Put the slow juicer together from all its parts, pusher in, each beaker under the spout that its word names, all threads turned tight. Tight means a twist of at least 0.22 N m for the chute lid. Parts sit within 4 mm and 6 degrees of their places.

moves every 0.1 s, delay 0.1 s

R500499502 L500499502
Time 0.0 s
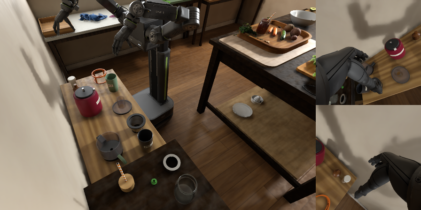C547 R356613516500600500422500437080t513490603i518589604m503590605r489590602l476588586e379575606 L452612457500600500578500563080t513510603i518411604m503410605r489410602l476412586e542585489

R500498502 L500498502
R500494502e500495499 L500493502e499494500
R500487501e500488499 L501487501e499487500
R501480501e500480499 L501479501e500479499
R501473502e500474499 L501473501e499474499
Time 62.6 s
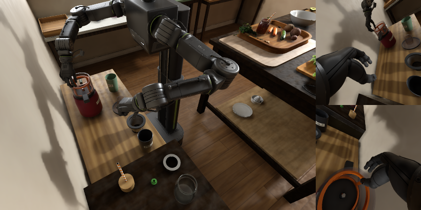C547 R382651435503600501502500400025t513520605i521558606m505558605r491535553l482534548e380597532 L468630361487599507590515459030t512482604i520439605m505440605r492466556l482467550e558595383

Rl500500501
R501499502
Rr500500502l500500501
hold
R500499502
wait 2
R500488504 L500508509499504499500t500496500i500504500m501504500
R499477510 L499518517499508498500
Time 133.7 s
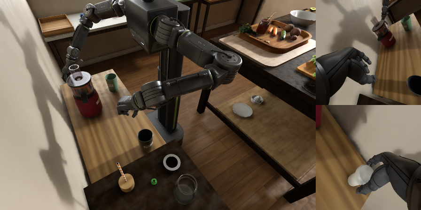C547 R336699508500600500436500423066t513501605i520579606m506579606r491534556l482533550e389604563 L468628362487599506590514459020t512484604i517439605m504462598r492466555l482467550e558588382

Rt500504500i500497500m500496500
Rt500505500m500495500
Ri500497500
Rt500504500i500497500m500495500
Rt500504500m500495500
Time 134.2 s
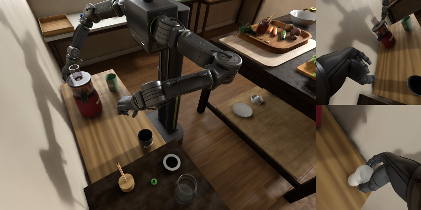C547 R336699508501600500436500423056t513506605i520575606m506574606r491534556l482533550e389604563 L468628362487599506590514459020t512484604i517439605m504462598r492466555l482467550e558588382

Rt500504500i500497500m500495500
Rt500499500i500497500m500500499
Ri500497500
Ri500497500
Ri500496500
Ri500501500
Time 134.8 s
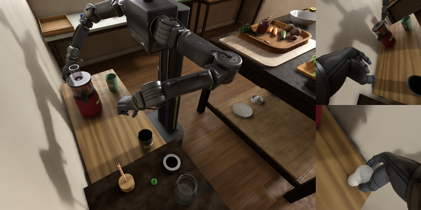C547 R336699508501600500436500423053t513505605i520570606m506572605r491534556l482533550e389604563 L468628362487599506590514459020t512484604i517439605m504462598r492466555l482467550e558588382

Rt500506500i500499500m500497500l501500499
Rt500513500i500497500m500495500r500500497l501500498
Rt501517498i499493499m500493499
Rt501515499m500493499l501500498
Rt501515498i499491499m500491499r500500498l501500498
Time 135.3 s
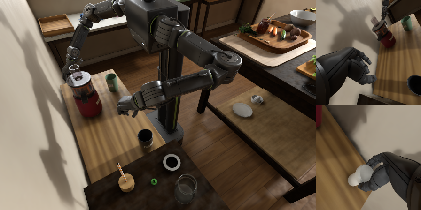C547 R336699508501600500436500423050t513509605i520571605m506571605r491534553l482533548e389604563 L468628362487599506590514459020t512484604i517439605m504462598r492466555l482467550e558588382

Rr500500498
R501494500r500500498l500500498
R501485500r500500498l500500498
R500473500
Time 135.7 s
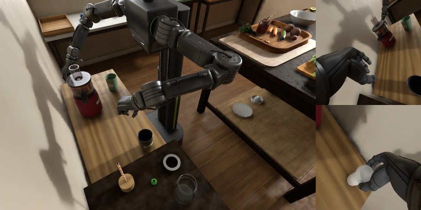C547 R336698507500600500436500423050t513508604i520570605m506570605r492534551l482533546e389603563 L468628362487599506590514459020t512484604i517439605m504462598r492466555l482467550e558588382

R501462501r500500498l500500498e500473514
R501457501e502473517
R502460501e503477516
R502470501i499493500r500501498l500501499e503484512
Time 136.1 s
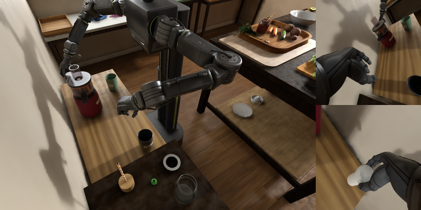C547 R335686508500600500436500423050t513508604i520570605m506570605r492534549l482533544e389595568 L468628362487599506590514459020t512484604i517439605m504462598r492466555l482467550e558589382

R501482500
R501491500
hold
hold
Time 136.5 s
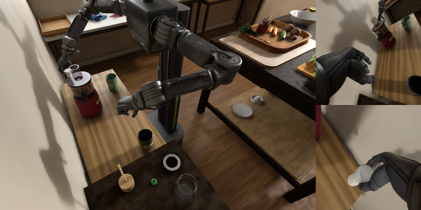C547 R335682508500600500436500423050t513508604i520570606m506571605r492534548l482534543e390593569 L468628362487599506590514459020t512484604i517439605m504462598r492466555l482467550e558589382

hold
R504487497500498500500
R508474492500497500500
R513456486500495500500
R517444482500494500500
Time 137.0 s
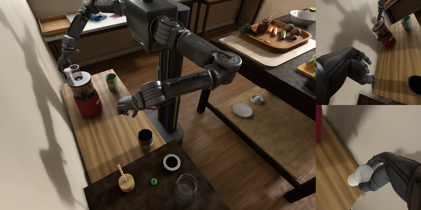C547 R337677506501600500437500422050t513508604i520570606m506571605r492534548l482534543e391590572 L468628362487599506590514459020t512484604i517439605m504462598r492466555l482467550e558589382

R519436479500492500500
R520432478500492500500
R520430477500491500500
R521429476499491500500e504480506 Le499499499
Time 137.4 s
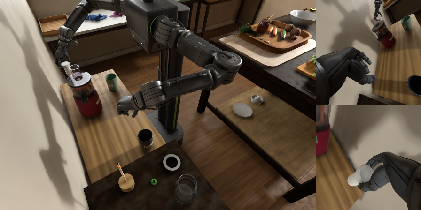C547 R342658499500600500444500417050t513508604i520570606m506571605r492534548l482534543e393584576 L468628362487599506590514459020t512484604i517439605m504462598r492466555l482467550e558589382

R521429477499491500500e502478502
R521428476500492500500e500478499
R521429477500492500500
R521429476500492500500
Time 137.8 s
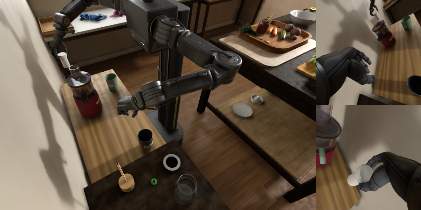C547 R348636492499600500451500413050t513508604i520570606m506571605r492534548l482534543e394578577 L468628362487599506590514459020t512484604i517439605m504462598r492466555l482467550e558588382

R522429476500491500500
R522430475500491500500
R526434471500489500500
R531442465499487500500e490475476
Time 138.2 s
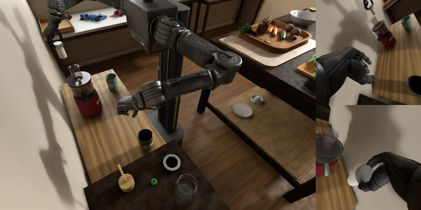C547 R354614484499600500460500409050t513508604i520570606m506571605r492534548l482534543e392572573 L468628362487599506590514459020t512484604i517439605m504462598r492466555l482467550e558589382

R538456457499485500500e488476470
R543470451499483500500e486479463
R547487447500481500500e485484459
R548501445500480500500t499515498i500492499r500501499l500501499e485488455
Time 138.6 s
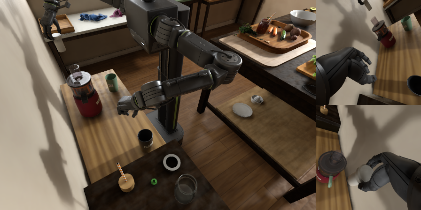C547 R365600470499600499475499403050t513508604i520570606m506571605r492534548l482534543e388565563 L468628362487599506590514459020t512484604i517439605m504462598r492466555l482467550e558588382

R547510446499480500500
R544516450499482500500
R533523463499487500500
R520527478499492500500t502516499i499493500r499501500
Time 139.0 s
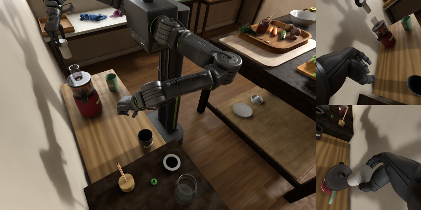C547 R379603452499600500496499400049t511508604i521570605m506570605r492535547l482535542e383563549 L468628361487599506590514459020t512484604i517439605m504462598r492466555l482467550e558589382

R509522492
R504513499
hold
hold
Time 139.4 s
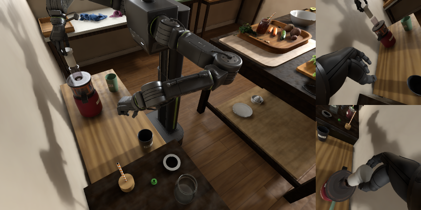C547 R383609448499600499501499400049t512508604i521570606m506570605r491536547l482535542e382565547 L468628361487599506590514459020t512484604i517439605m504462598r492466555l482467550e558589382

hold
hold
hold
hold
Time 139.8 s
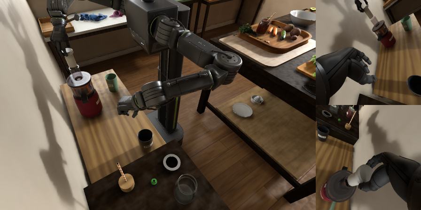C547 R383609448499600499501499400049t512508604i521570606m506570605r491536547l482535542e382565547 L468628361487599506590514459020t512484604i517439605m504462598r492466555l482467550e558589382

R499499503
hold
hold
hold
Rt502515498m499492498
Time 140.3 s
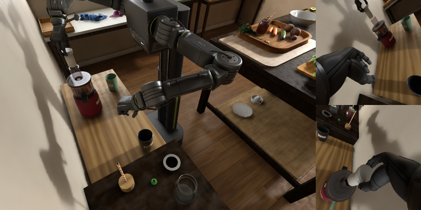C547 R383609448499600499501499400049t512508604i521570606m506570605r491536547l482535542e382566547 L468628361487599506590514459020t512484604i517439605m504462598r492466555l482467550e558589382

hold
hold
R502504502
R503509502500500501500
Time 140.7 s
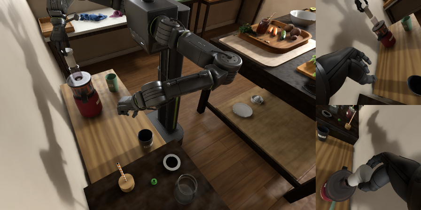C547 R383609448499600499501499400049t513508604i520570606m505570605r491536547l482535542e382566547 L468628361487599506590514459020t512484604i517439605m504462598r492466555l482467550e558589382

R503512502
R502514502e499502498
R501518502e499503498
R500524502
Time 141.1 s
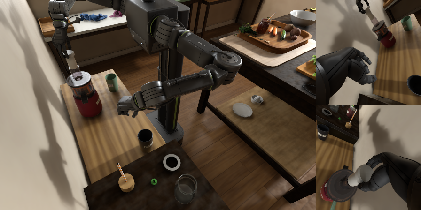C547 R383614449498600499501499400049t513508604i520570606m505570605r491536547l482535542e382567547 L468628361487599506590514459020t512484604i517439605m504462598r492466555l482467550e558588382

R500529502
R501532502
R501532501
R501530501
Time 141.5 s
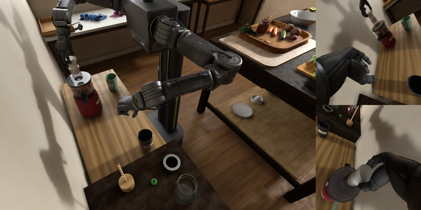C547 R383624449498600499501499400049t514508604i520570606m505570605r491536547l482535542e381570546 L468628361487599506590514459020t512484604i517439605m504462598r492466555l482467550e558588382

R501525502t500516499i498492500m501492499
R501518502
R501510502
R500505502
